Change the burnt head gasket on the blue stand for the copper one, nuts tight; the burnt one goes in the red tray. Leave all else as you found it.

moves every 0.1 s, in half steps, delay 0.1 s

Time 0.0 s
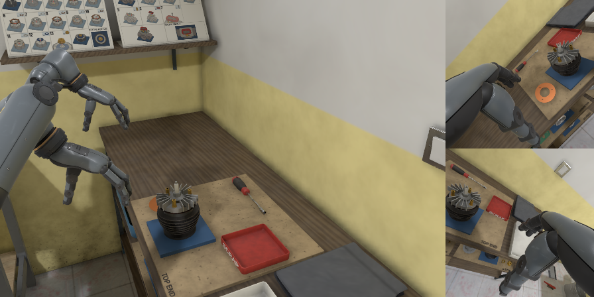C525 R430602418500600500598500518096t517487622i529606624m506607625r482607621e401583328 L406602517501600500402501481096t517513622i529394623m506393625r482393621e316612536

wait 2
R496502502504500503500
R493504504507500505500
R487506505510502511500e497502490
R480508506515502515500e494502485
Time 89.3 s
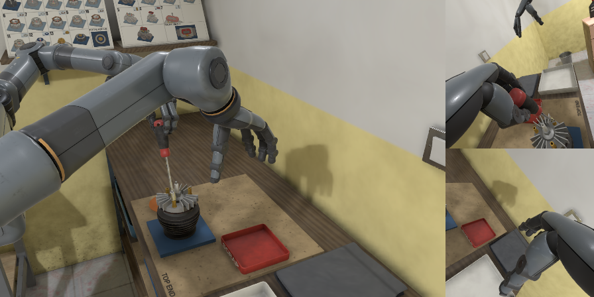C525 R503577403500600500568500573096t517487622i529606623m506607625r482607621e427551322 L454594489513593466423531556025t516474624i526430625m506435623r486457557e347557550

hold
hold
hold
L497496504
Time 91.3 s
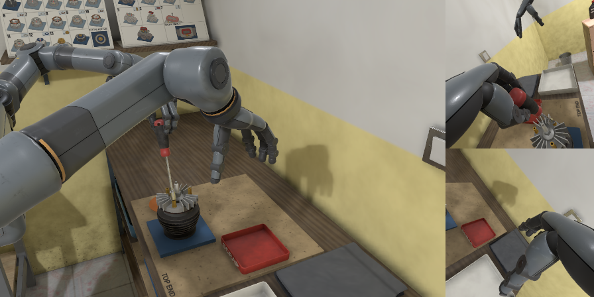C525 R504577403500600500568500573096t517487622i529606623m506607625r482607621e427551322 L454594489513593464423532555025t517474623i526430625m506435623r486457557e347558550

L504496491
L503498496
L502500499
L502500495500500500500
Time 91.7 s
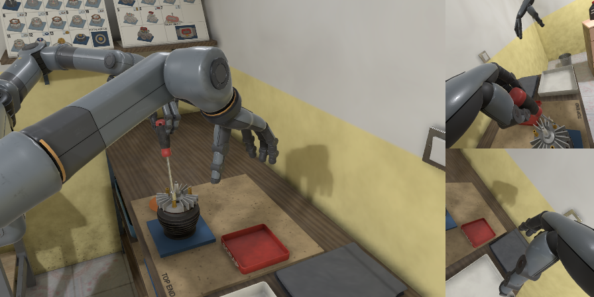C525 R504578403500600500568500573096t517487622i529606623m506607625r482607621e427551322 L455594488513593464423532555025t517474623i526430625m506435624r486457557e348558550

L508496480510500506500
L515492460522498511500
L521492450526486516500
L522492448526480516500
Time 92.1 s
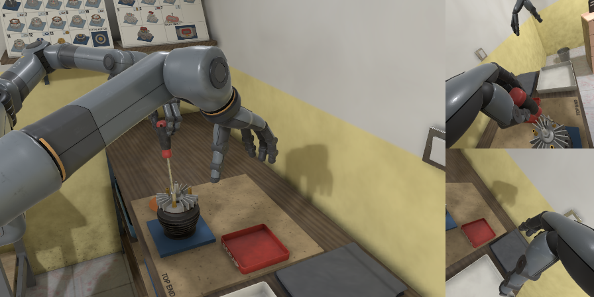C525 R504577404500600500568500573096t517487622i529606623m506607625r482607621e427551322 L457593484509596472422524557025t517474623i526430625m506435624r486457557e354555549

L521496450528510510500e575472474
L522500457529544507500e589488471
L516500474516540505500e561498479
hold
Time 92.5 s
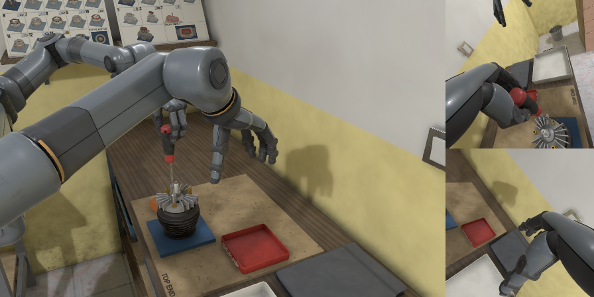C525 R504577403500600500568500573096t517487622i529606623m506607625r482607621e427551322 L461592474499600493425504566025t517474623i526430625m506435624r486457557e370550544

hold
L494498501499500498500
L497500499
L502504499
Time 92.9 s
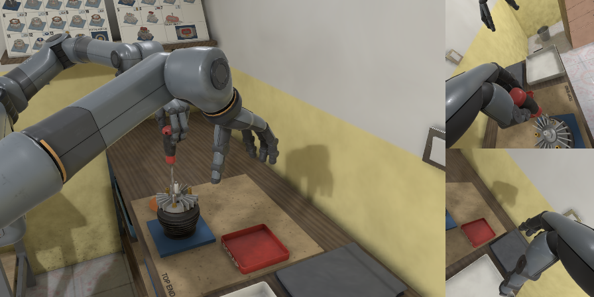C525 R504577403500600500568500573096t517487622i529606623m506607625r482607621e427551322 L462592473498600495430502572025t517474623i526430625m506435624r486457557e372550543

L502510499
L500512500
L498512501
L498512501
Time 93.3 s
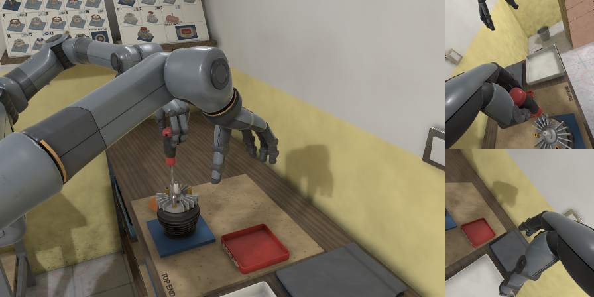C525 R504578403500600500568500573096t517487622i529606623m506607625r482607621e427551322 L462594473498600495430502572025t517474623i526430625m506435624r486457557e372551543

L500498500
hold
hold
hold
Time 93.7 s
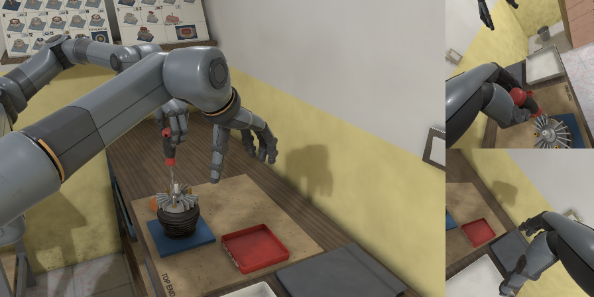C525 R504578403500600500568500573096t517487622i529606623m506607625r482607621e427551322 L462594473498600495430502572024t517474623i526430625m506435623r486457557e372551543

hold
hold
L500498500506462499500e483466493
L500498500511424499500
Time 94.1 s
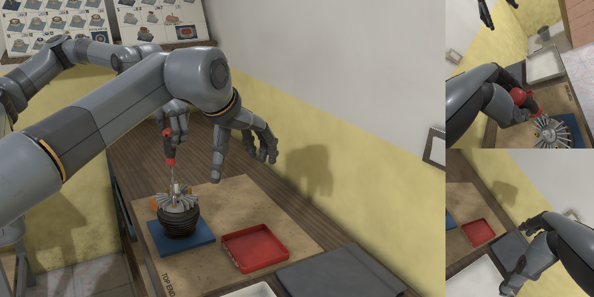C525 R504577403500600500568500573096t517487622i529606623m506607625r482607621e427551322 L462594473498600495430502572024t517474623i526430625m506435623r486457557e372551543

L496498497508408498500
L498498496504404498500
L499498498502400499500e526462468
L503498501502394499500
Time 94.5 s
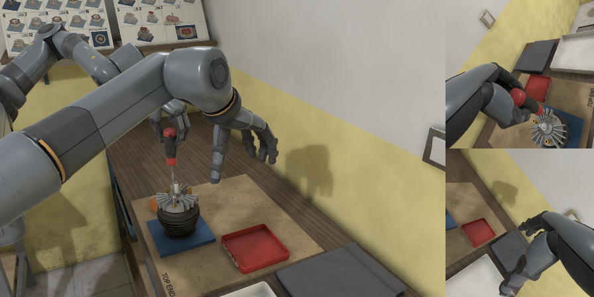C525 R504577403500600500568500573096t517487622i529606623m506607625r482607621e427551322 L462594473500600500402500517025t517474623i526430625m506435624r486457557e371542540

L503498501502388499500
L502498499502386499500e568460428
L499498498502386499500e567454413
L499498498502386499500e563460406
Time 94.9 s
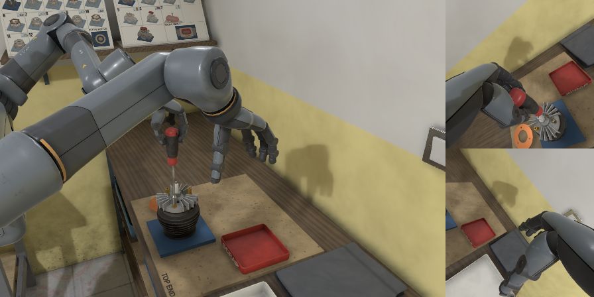C525 R504578403500600500568500573096t517487622i529606623m506607625r482607621e427551322 L462594473500600499420500441025t517474623i526430625m506435624r486457557e382533528

L500498500503388501500t501491498i499507498m500502499
L500498500501386502500t500498500i500502500m500501500e547470396
L500498500501400502500t500501500i500499500m500499500e524454386
L497500495503444501500t501501500i500498500m500498500e506464418
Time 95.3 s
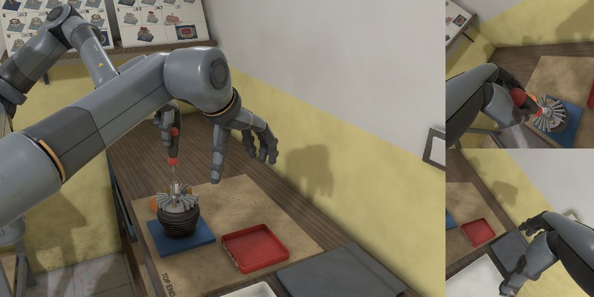C525 R504578403500600500569500573096t517487622i529606623m506607625r482607621e427551322 L462594473501600499491499400026t516475623i526430625m506435624r486457557e394526508

L495500491500498500500t501501500i500498500m500498500e493480470
L496502497500554500500t501502500i500497500m500497500e471484522
L500500504500596500500t500506500i500495500m500493500r500501502
L497500504498614501500t500505500i500497500r500502506
